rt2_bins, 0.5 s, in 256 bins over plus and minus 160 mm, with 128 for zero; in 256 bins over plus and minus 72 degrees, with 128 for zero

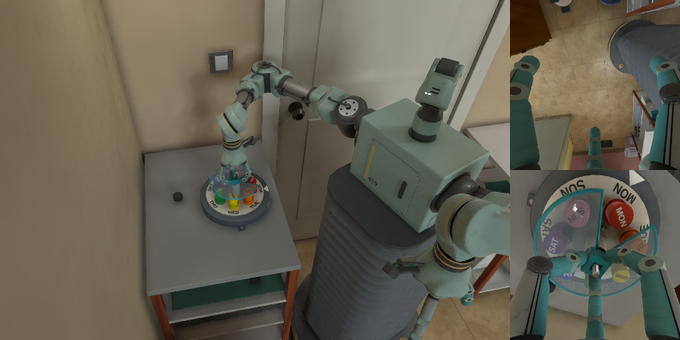R 348 -412 933, 0 1 -100, 35 94 1, 28, tips 0 -19 145, 21 11 145, -20 11 145. L 337 301 1220, 0 0 -100, 0 -100 0, 142, tips 0 82 147, 71 -41 147, -71 -41 147. Base. Camera 799 439 1930, -38 -60 -71, -85 53 0

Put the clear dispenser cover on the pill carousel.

0 128 128 128 128 128 128 176 128 111 133 148 138 136 109 137 135 128 128 128 128 128 128 0 128 128 128 128 128 128 128 128 128 128 128 128
